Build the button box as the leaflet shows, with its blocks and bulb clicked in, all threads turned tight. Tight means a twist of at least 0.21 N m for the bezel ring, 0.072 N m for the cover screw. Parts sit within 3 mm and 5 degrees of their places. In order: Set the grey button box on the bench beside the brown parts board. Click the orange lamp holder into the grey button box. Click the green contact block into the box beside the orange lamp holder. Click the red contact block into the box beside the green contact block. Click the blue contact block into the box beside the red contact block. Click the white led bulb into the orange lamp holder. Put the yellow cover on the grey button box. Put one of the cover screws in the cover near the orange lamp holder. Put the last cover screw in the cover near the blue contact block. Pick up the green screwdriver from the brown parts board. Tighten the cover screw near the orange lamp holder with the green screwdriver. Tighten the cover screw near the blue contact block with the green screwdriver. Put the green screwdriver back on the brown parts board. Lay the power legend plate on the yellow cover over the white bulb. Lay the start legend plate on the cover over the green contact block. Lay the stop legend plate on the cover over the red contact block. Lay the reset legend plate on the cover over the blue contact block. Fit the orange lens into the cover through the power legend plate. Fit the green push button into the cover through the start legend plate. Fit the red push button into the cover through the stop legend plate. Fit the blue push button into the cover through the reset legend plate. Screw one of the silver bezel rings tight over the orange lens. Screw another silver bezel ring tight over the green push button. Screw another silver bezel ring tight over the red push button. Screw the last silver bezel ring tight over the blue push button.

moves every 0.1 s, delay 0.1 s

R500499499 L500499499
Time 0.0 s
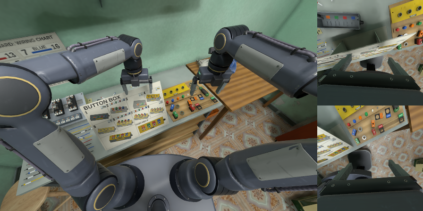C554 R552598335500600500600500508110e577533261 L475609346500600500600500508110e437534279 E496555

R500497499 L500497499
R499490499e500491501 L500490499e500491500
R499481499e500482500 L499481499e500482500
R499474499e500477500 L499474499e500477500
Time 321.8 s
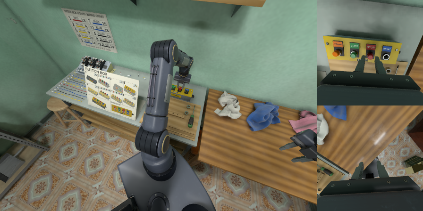C555 R633626274500600500544500410039e597547207 L542663404500600500594500466028e505561351 E560555

L463475472
L452488465
L446496461
L447499460
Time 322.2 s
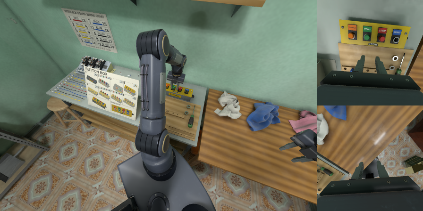C555 R633626274500600500544500410039e597547207 L526655393500600500594500466031e495549341 E560555

L447499460
L448501461
L453508465
L459517469
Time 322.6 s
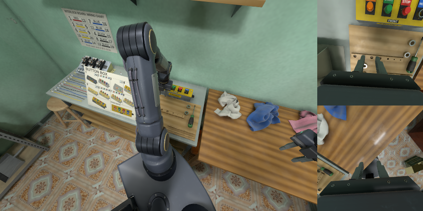C555 R634626274500600500544500410039e597547207 L504655377500600501594500466031e485540328 E560555

L475526481
L487531490
L495529496
L498521498
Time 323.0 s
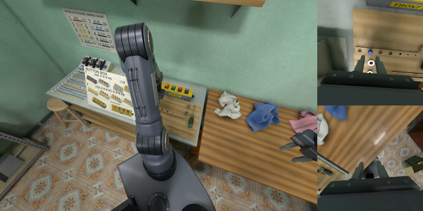C555 R634626274500600500544500410039e597547208 L495667370500600500594500466031e483541329 E560555

L499511499
hold
hold
hold
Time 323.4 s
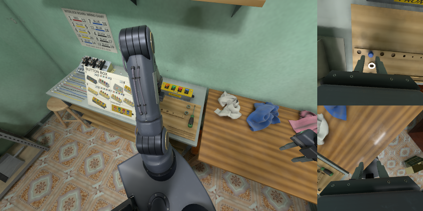C555 R634626274500600500544500410039e597547207 L495671370500600500594500466031e484544333 E560555

hold
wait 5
L501508498
L501517497
L501521497
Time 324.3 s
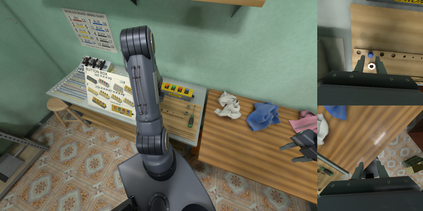C555 R634626274500600500544500410039e597547208 L495673370500600500594500466031e484544334 E560555

L500518498
L500511499
hold
L499500499
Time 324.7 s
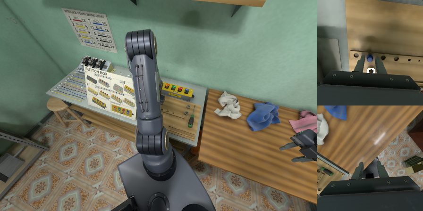C555 R634626274500600500544500410039e597547207 L495679369500600500594500466031e486549340 E560555

L499499499500500500495
hold
L500499499
L500499499500500500495
hold
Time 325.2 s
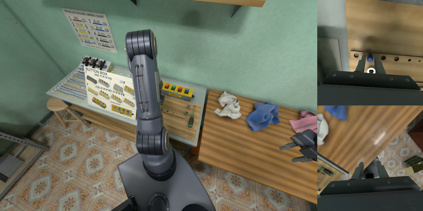C555 R634626274500600500544500410039e597547207 L495680370500600500594500466021e486549340 E560555

L500499499500500500495
hold
L499499499500500499495
hold
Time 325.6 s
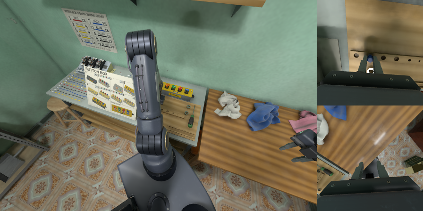C555 R634626274500600500544500410039e597547207 L495680370500600500594500466017e486549340 E560555

L499499499500500500495
hold
L500499499501500500504
hold
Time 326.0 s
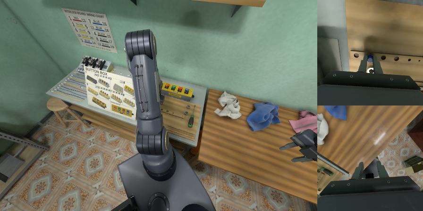C555 R634626274500600500544500410039e597547207 L495680370500600500594500466016e485549340 E560555

L500499499500500500500
hold
hold
L499491499
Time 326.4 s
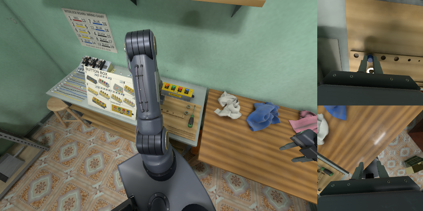C555 R634626274500600500544500410039e597547207 L495680370500600500594500466016e485549340 E560555

L499481499
L500467499
L502457499
L512453504
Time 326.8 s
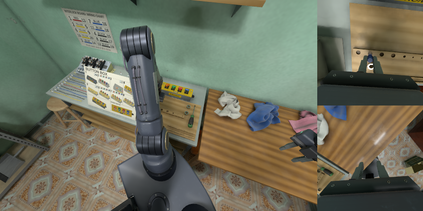C555 R634626274500600500544500410039e597547207 L495670370500600500594500466016e484544334 E560555

L524455511
L538470519
L548486524e511509517
L555496528
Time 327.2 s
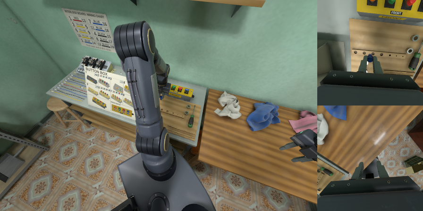C555 R634626274500600500544500410039e597547208 L507655375500600500594500466016e484539326 E560555

L555499528
L555500527
L555499527
L555499527
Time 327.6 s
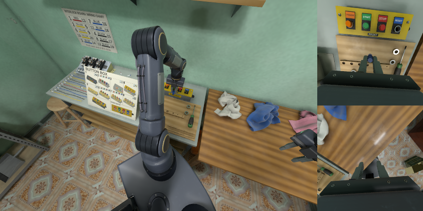C555 R634626274500600500544500410039e597547207 L529655387500600499594500466016e492546337 E560555

L553500526
L547504523
L539507519
L524511511
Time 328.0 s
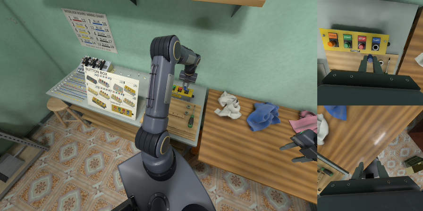C555 R633626274500600500544500410039e597547207 L548656397500600499594500466016e505555346 E560555

L511513505
L502509501
L499503499
hold
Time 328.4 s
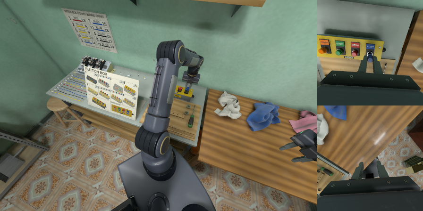C555 R633626274500600500544500410039e597547207 L555660400500600500594500466016e511561349 E560555

hold
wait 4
L499500499
L499502499
L499504499
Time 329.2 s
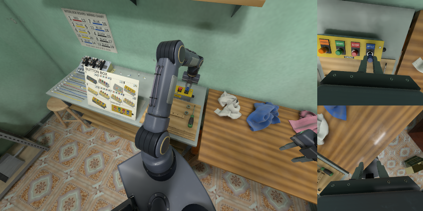C555 R633626274500600500544500410039e597547207 L555661400500600500594500466016e511561349 E560555

L500505499
L500505499
L499504499
L499504499
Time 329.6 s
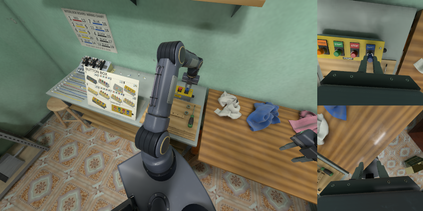C555 R633626274500600500544500410039e597547207 L555663400500600500594500466016e511562350 E560555

L499504499
L500505499
L500505499
L500505499
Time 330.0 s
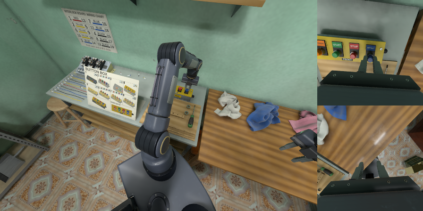C555 R633626274500600500544500410039e597547207 L555665400500600500594500466016e512563351 E560555

L499504499
L499504499
L499503499
hold
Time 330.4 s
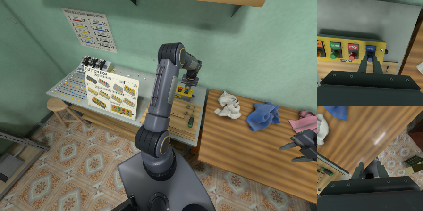C555 R633626274500600500544500410039e597547207 L555668400500600500594500466016e512564351 E560555

hold
hold
L500499499500500500512
hold
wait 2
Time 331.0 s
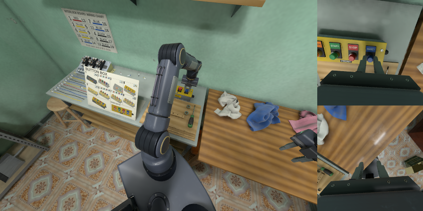C555 R633626274500600500544500410039e597547207 L555668400500600500594500466027e512565352 E560555

hold
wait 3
L499489498
L500479497501498500500
L501470490501488500500
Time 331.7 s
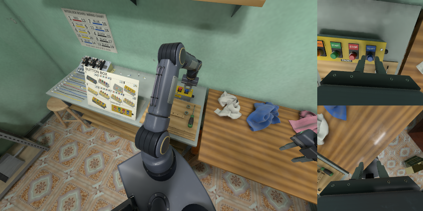C555 R633626274500600500544500410039e597547207 L555667400500600500594500466028e512564351 E560555

L502470481500477500500e495479484
L502476473500468500500
L502486470500464500514
L502495469500462500500
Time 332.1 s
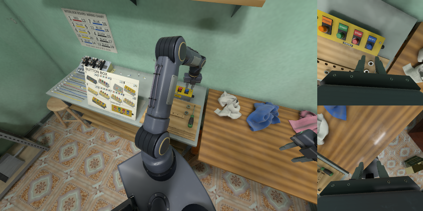C555 R633626274500600500544500410039e597547207 L556655392500600500600500500028e510555345 E560555

L503499468500460500500
L503502468500460500500
L502506469500462500500
L501515474500468500500
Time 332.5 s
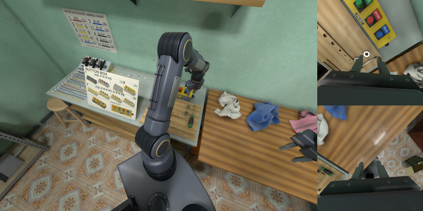C555 R633626274500600500544500410039e597547207 L557656380500600501585500553042e512549337 E560555

L501524478500474500500
L501526487499484500500
L500520495
L499511499500499500500
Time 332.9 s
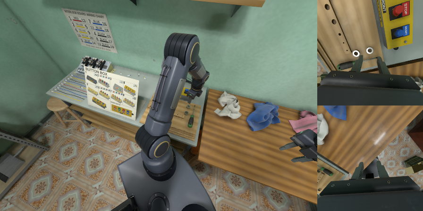C555 R633626274500600500544500410039e597547207 L558665373500600500564500577042e517549335 E560555

L499504499
hold
hold
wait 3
L499506499
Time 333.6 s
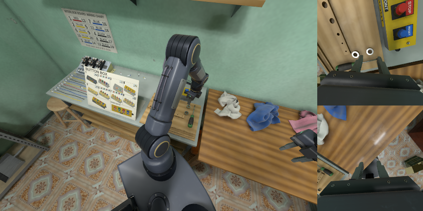C555 R633626274500600500544500410039e597547207 L558667373500600500564500577042e519550336 E560555

L499514499
L499521499
L499523499
L499525499
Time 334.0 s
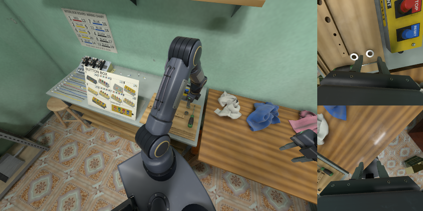C555 R633626274500600500544500410039e597547207 L557673373500600500564500577042e521553338 E560555

L499525499
L499521500
L499515499
L500508499
